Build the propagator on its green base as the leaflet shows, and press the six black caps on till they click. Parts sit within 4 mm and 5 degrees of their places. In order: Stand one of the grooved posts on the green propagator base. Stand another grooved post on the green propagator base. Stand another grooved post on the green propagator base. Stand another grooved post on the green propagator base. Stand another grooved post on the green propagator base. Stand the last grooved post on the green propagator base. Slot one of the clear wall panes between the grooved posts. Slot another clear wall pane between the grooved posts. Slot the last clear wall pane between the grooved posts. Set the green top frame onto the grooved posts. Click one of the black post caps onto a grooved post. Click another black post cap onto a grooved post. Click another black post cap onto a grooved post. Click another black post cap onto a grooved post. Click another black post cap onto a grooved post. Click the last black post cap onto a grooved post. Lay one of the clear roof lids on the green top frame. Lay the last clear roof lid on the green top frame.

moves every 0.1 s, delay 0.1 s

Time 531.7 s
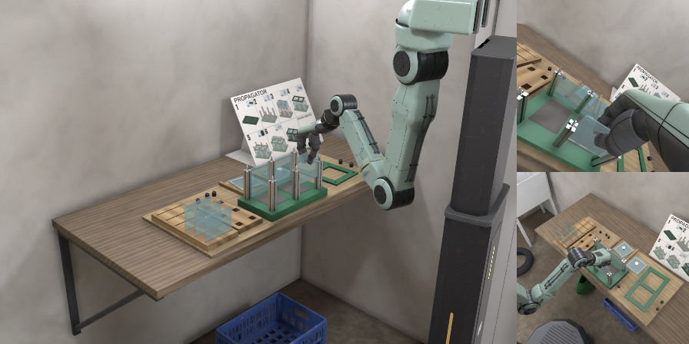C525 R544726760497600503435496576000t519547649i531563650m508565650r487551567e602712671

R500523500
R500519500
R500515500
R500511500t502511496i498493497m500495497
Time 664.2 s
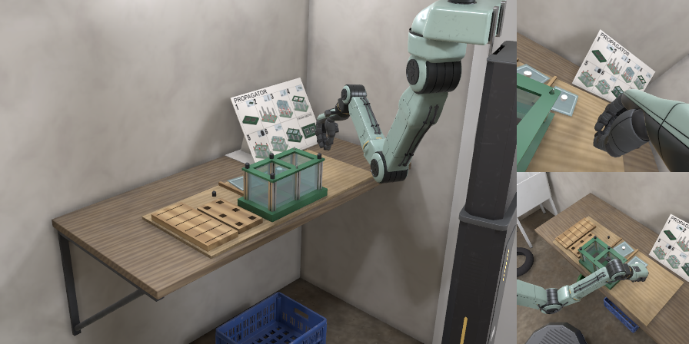C525 R562726800499600501454499589006t520544649i530570650m508569650r487551567e602706701

R475481455499499500500
R475481455499498499500
R475480455
R475480455498498500500
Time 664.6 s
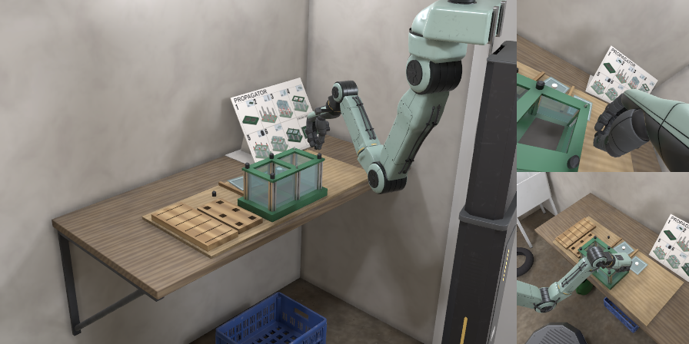C525 R552718783500600502453499588006t520544649i530570650m508569650r487551567e600709694

R475480454
R475481455499499500500
R476485456499498500500
R478490459
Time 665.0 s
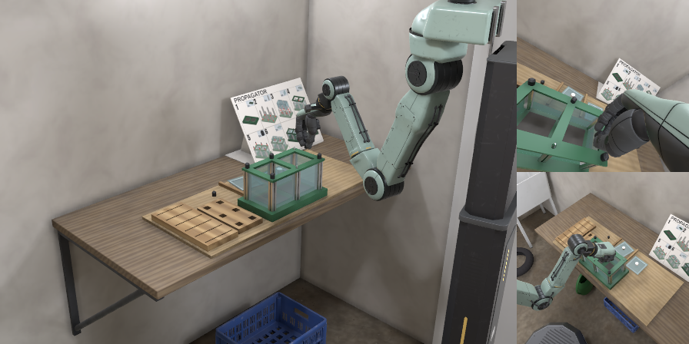C525 R541709761500600501451499587006t520544649i530570650m508569650r487551567e595711685

R481501466
R485512474
R491518484499499500500
R496519492
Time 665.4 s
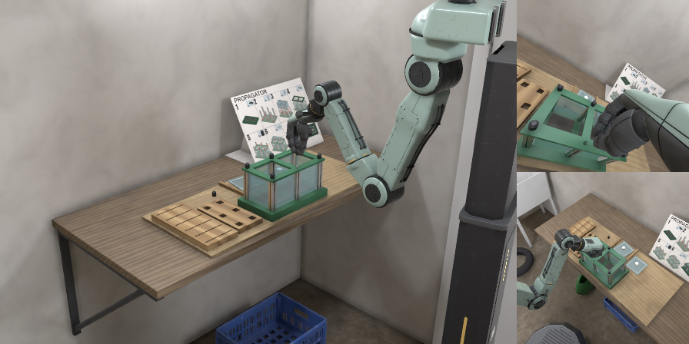C525 R534712749500600500450500587006t520544649i530570650m508569650r487551567e596713678

R498515497t499509497i500497499
R499510499t499507497m500495497
R500505500
Rt499508498m500495498r500500501
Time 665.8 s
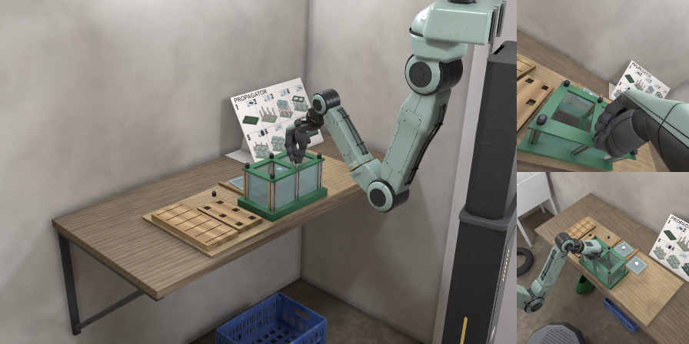C525 R534717748500600500450500587006t520544649i531570650m508569649r487551567e598714675

R500500500
hold
Rt500511497i499497499m500493497
R500501501t500518494i499493498m499490495r500500501
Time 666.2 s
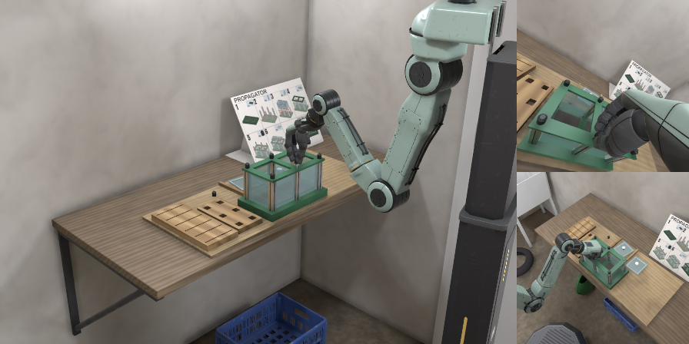C525 R534717748500600500450500587006t520544649i531570650m508569650r487551568e598714675

R501503502500499501500t501523492i498491497m499487494
R501505501i498490497r500500499
R500507500500500500500t501522492
R500509500
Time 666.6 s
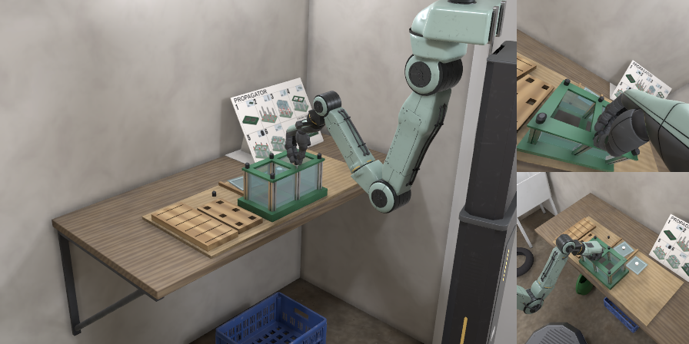C525 R534719749499600500449500586005t520545649i531569650m508569650r487551568e599715674

R500510500t501519493i498492497m499488494
R500511500
R500511500
R500512500t501522491i498491496
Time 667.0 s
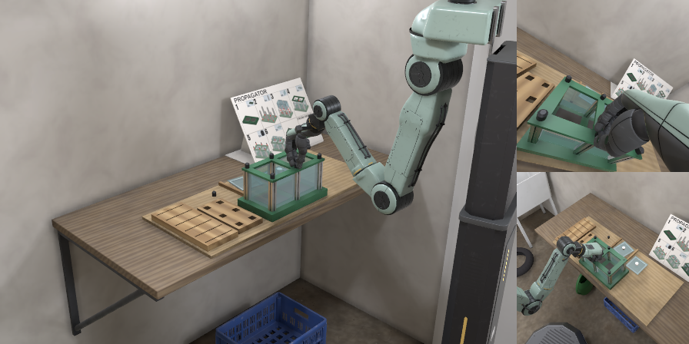C525 R534722749498600501449499586005t520545649i531569650m508568649r487551567e600715673

R500512500t502525490i498490496m499487494
Rt503529488i498488495
R500511500i498488496
hold
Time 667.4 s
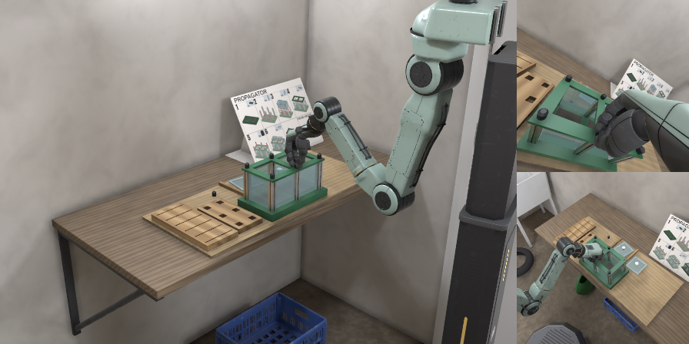C525 R534723749498600501449498586003t520546648i531569649m506567649r487551567e601715672

Rt503527489
R500509500
R500505500
R500500500
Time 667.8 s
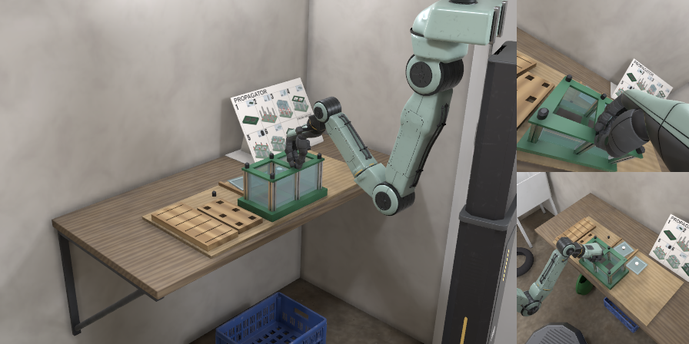C525 R534722749498600501449499586003t520547648i531569649m506567649r487551567e601715672

R500497500
R500495501
Rt502520493i498491497m501490496r500501500
Rt502521492i498490497
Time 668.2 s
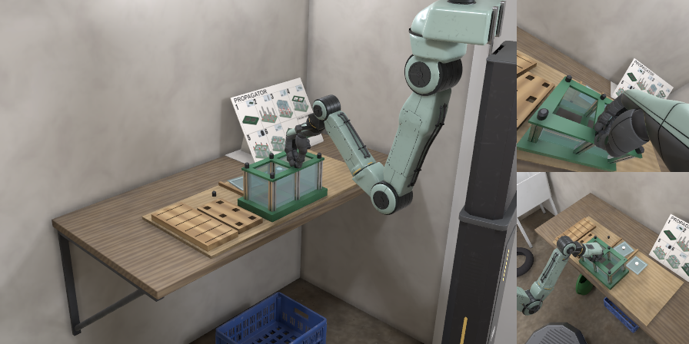C525 R534721749499600500449500586003t520547648i531570650m506568649r487551567e600715673

Rt502524490i497488495m500488494
Rt502526489i497486495m500486494
Rt502520492i498490496m500490495
R500501499t501507498i499497499m500497499
R500503499t499500500i500501500m500501500
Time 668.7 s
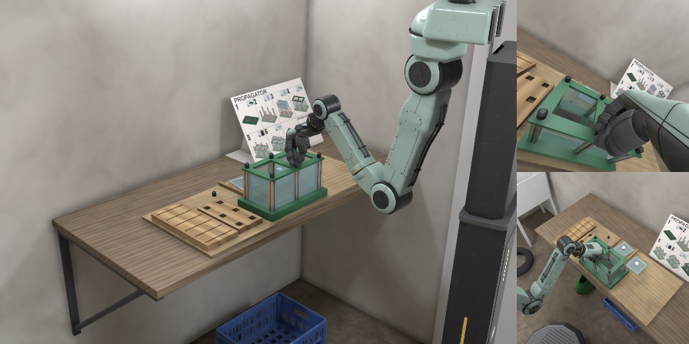C525 R534722749499600500450500586004t521546649i532570650m508569650r487552567e600715673

Rt500499500m500501500
R500501500i500501500m500501500
Rt500500499m500501500
Rt500498500i499503500m500503500
Rt499492500i499507500m500507500r500498503
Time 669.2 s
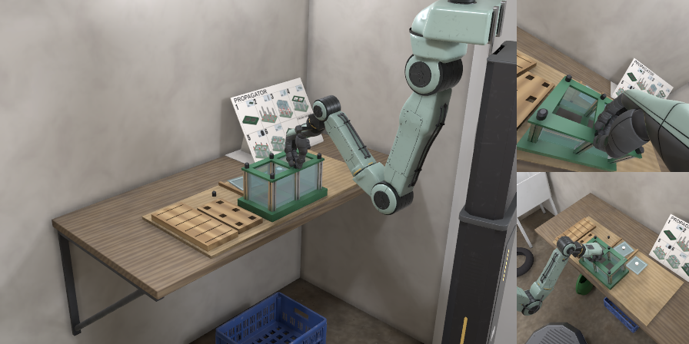C525 R534722749499600500450500586008t521544648i532572650m508571650r487552567e600715673

Rt499490500i499508500m500509500r500497507
Rt499493500i500504500m500505500r500497508
Ri500499500m500501500r500499507
R500499500r500500505
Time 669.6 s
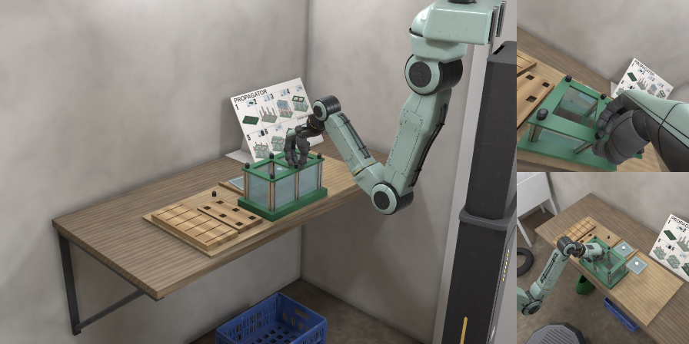C525 R534722749499600500450500586025t519535649i531579650m508579650r487549576e600715673

R500494500m501499500r500500503
R499488500t500501500
R495480501500499500500m500499500
R487476503500498500500r500500501
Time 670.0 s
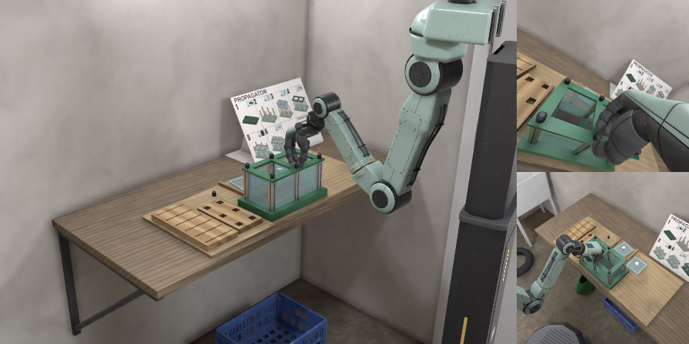C525 R533717749499600500449499586023t519535649i531578650m508578650r487549579e598714676

R472484508500496500500
R458495512500495499500
R451501513500495499500
R448503513500495500500
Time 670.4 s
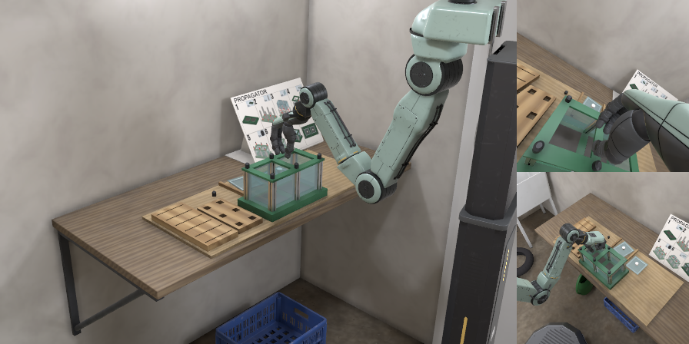C525 R517713753500600500444500583023t519535649i531578650m508577650r487549580e586709684

R448505513500494501500
R449507513500494501500
R449510514501495501500
R449513513501495501500
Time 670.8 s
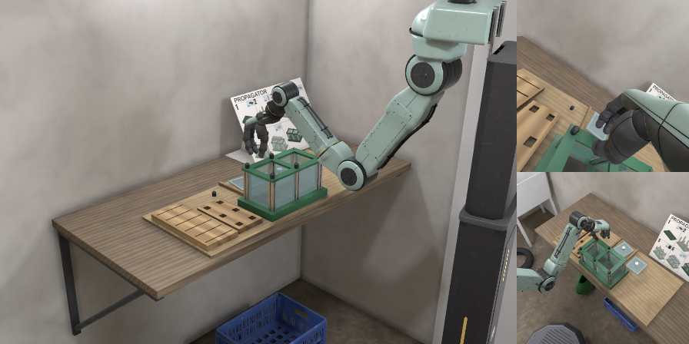C525 R497715758501600499437501578023t519535649i531578650m508577650r487549580e576704690

R450517513501495502500
R453521512501494502500
R458527511501495501500
R463530510501495501500
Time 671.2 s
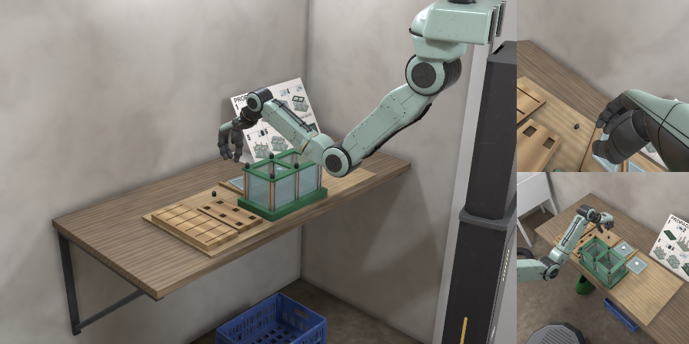C525 R476724764501600499431501572023t519535649i531578650m508577650r487549580e565695695

R469535508501495502500
R476538506501496502500
R484538504501496502500
R490534503501496502500
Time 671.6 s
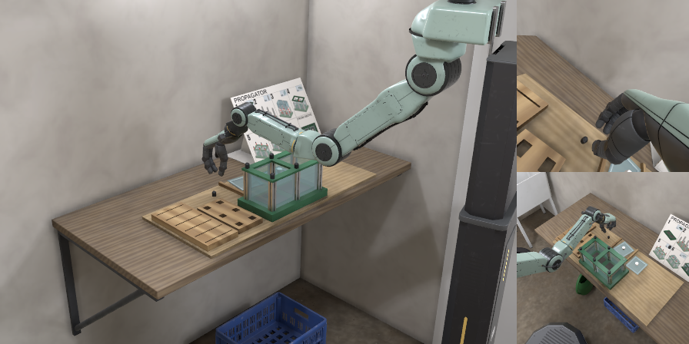C525 R462741767501600499426501567023t519535649i531578650m508577650r487549580e556687700

R496529502501497501500
R499524501501498501500
R500518500
R500511500
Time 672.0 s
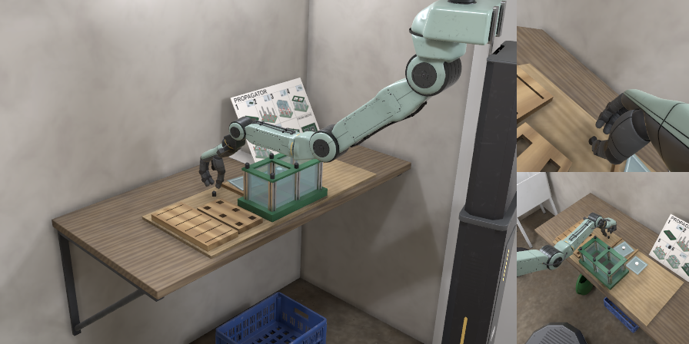C525 R461752768500600500423500564023t519535649i531578650m508577650r487549580e555685701

R500505500
hold
hold
hold
R501503501
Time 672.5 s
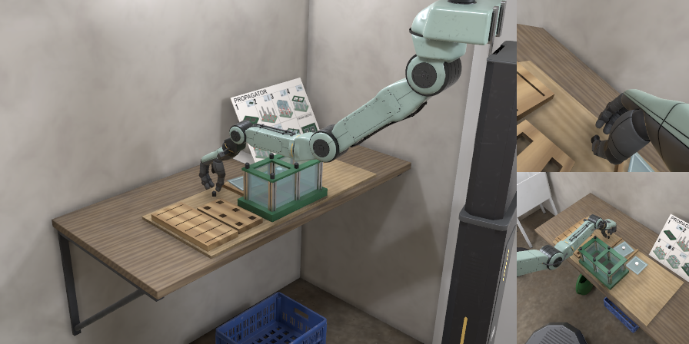C525 R461753768500600500423500564023t519535649i531578650m508577650r487549580e555685701

R502505501
R501506501499500500500
R500506500
R500507500
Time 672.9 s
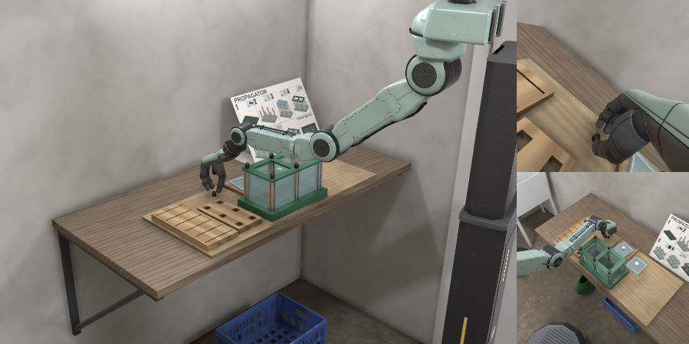C525 R461755768500600500423500564023t519535649i531578650m508577650r487549580e555685701

R500508500t500501500i500497500m500498500
R500508500t500505500i500494500m500495500
R500505500i500494500m500494500
Rt500505500i500494500m500494500
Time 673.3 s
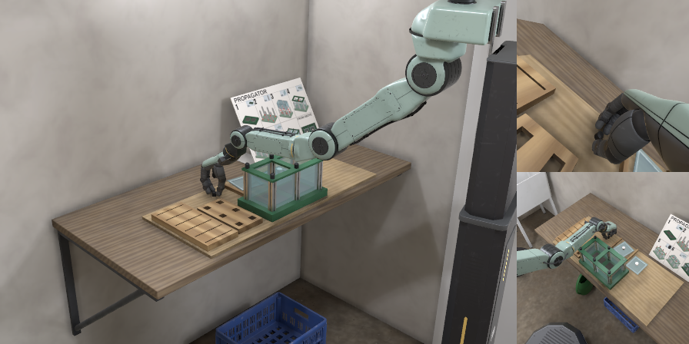C525 R461758768500600500423500564018t520537649i531575650m508575650r487549580e554684702

Rt500504500i500494500m500494500
Rt500504500i500494500m500494500
Rt500499500m500499500
Rt500505498i499498498m500498498r500500499
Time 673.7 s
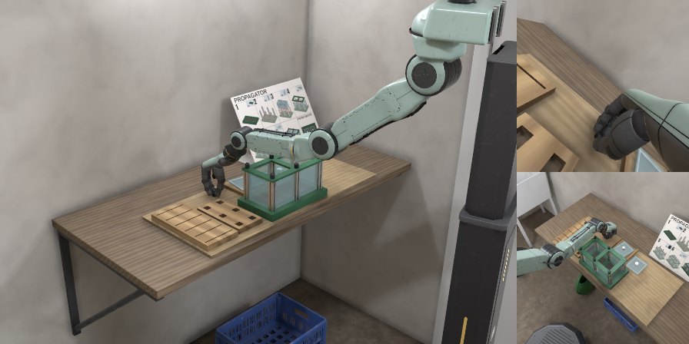C525 R461759768500600500423500564008t520541649i531567651m508568651r487549580e554684702

R500501500t501510497i499497498m500497497r500500497
Rt501511497m500496498r500500496
Rt501508498m500497499r500500496
Rr500500497
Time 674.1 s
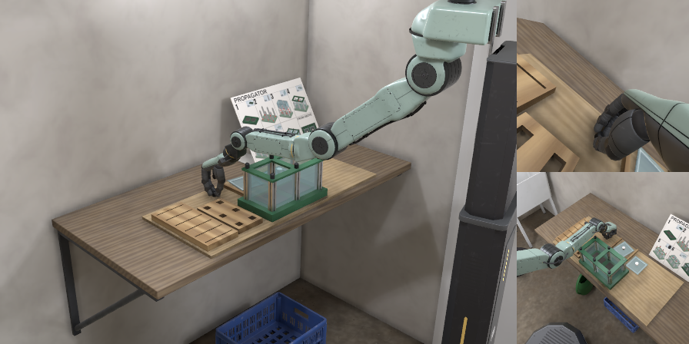C525 R461759768500600500423500564007t520542648i531568650m508568650r487549576e554684702

Ri499496499m500496498r500500497
R500499500r500500497
R500494500r500501497
R501488500t501508498r500501497
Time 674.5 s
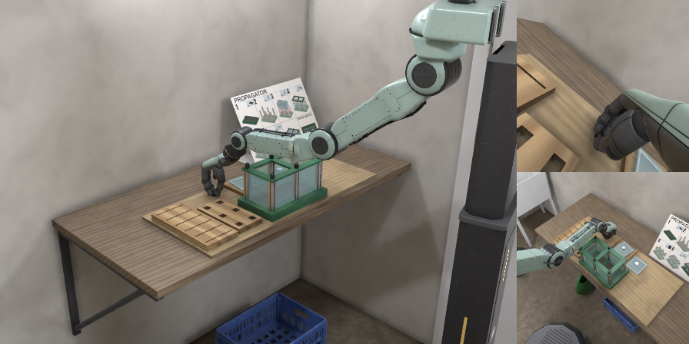C525 R461758768500600500423500564007t520542649i531567650m509568650r487549572e555684702

R503480500r500501497
R506474502r500501497
R515470505500501500500t501509497i499495498m499495498
R525469508t501510497r500502499
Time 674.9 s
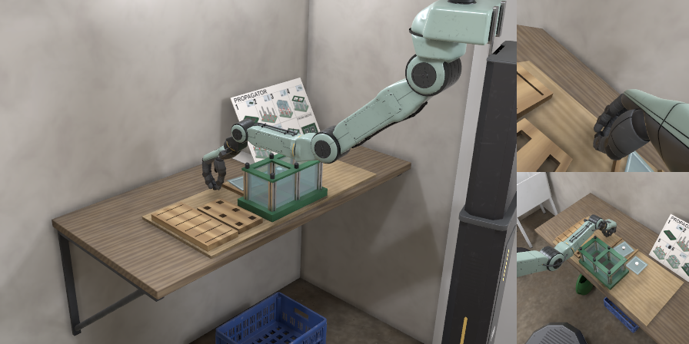C525 R463749769500600500423500564007t520542649i531567650m509568650r487550568e559688700

R534471511500501499500
R541474513500502499500
R544478514
R544479514499501499500
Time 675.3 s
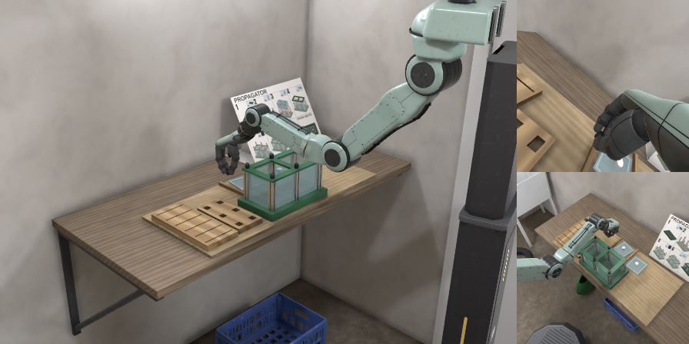C525 R479736774499600501425499566006t520542648i531567650m508568650r487552568e569695700

R545479514499501499500
R545479514499501499500
R545479515499502499500
R545479515
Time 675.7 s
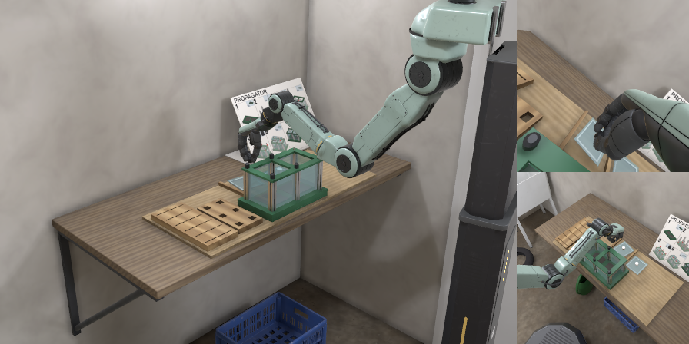C525 R498727780499600500426499567006t520542648i531567650m508568650r487552568e578699701

R545479514500501499500
R544479514500501499500
R541481513499501499500
R538483513499501499500
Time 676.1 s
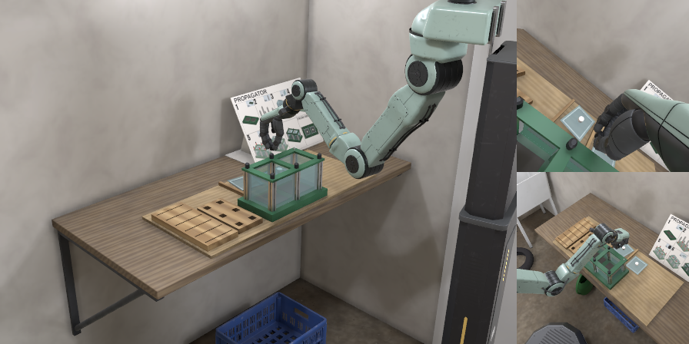C525 R518717786499600501427499569006t520542648i531567650m508568650r487552568e585700704

R533487512
R528492510500501500500
R520502506
R513510503499501499500
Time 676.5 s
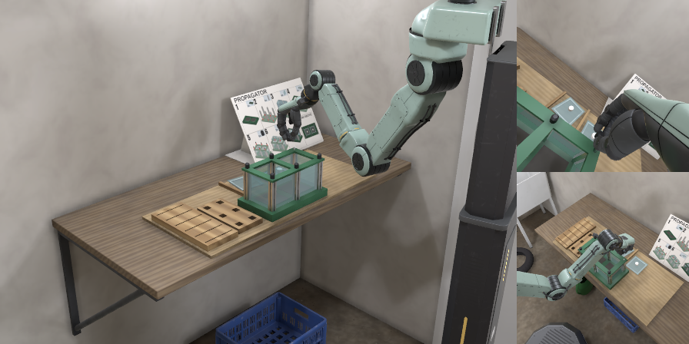C525 R530713790499600500428499570006t520542648i531567650m508568650r487552568e589700707

R506511502
R502508501
R500505500
hold
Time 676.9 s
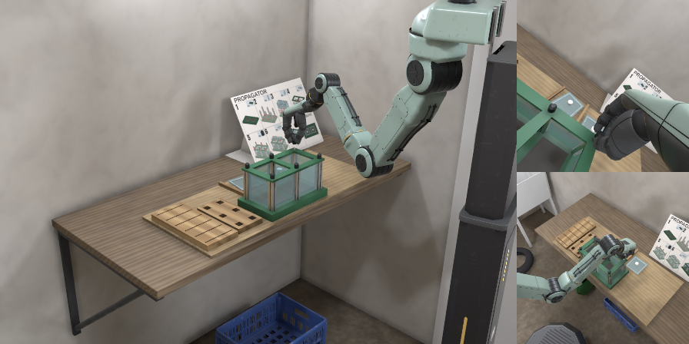C525 R534717791500600499429500570006t520542648i531567650m508568650r487552568e591702706

hold
R500501501502501500500
R499503501502501499500t502517495i498492497m500492497r500499501
R499505500t503526490i497487495m499488494
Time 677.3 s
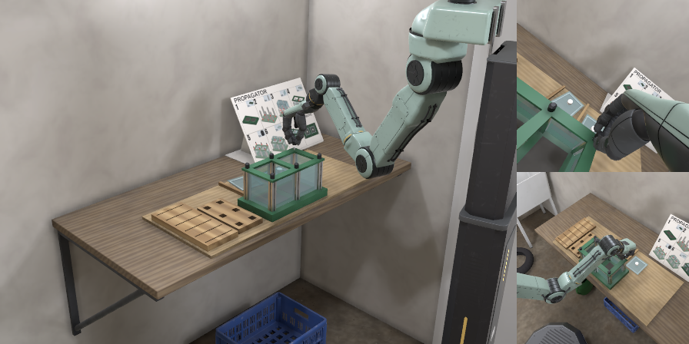C525 R534718791500600501429499571006t520542648i531567650m508568650r487552568e591702705

R500506500t503526490m499487494
R501509500t503526490i497486495r500500499
R500511500m500487494
R500511500
